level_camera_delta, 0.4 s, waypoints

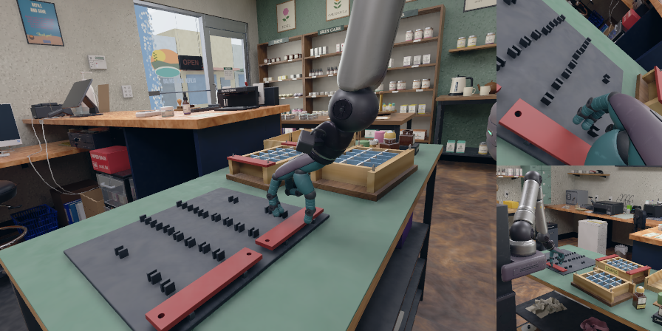R 71 244 514, 0 100 0, -74 0 67, 55, tips 15 12 124, 24 81 126, 7 82 125, -10 41 66, -21 39 60. Base. Camera 291, -2 26 97, 100 8 0

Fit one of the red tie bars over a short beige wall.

R499519500500500500499t500500500i500500500m500500500r500500500l500499499 B500500500
